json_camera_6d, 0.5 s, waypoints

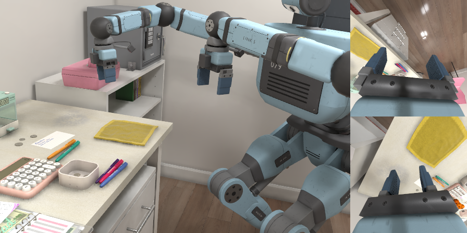R -245 -141 1282, 5 94 34, 56 25 -79, 48. L 111 -92 1052, -6 94 34, 48 33 -81, 94. Camera 494, 6 -94 -34
{"right": {"position": [-0.245, -0.141, 1.282], "rotation": [0.824, -0.226, 0.519, 0.565, 0.253, -0.786], "gripper": 0.048}, "left": {"position": [0.111, -0.092, 1.052], "rotation": [0.873, -0.113, 0.475, 0.484, 0.328, -0.811], "gripper": 0.094}}

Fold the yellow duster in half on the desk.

{"right": {"position": [-0.237, -0.052, 1.252], "rotation": [0.368, -0.309, 0.877, 0.930, 0.104, -0.354], "gripper": 0.032}, "left": {"position": [0.111, -0.092, 1.052], "rotation": [0.873, -0.114, 0.475, 0.484, 0.328, -0.811], "gripper": 0.094}}
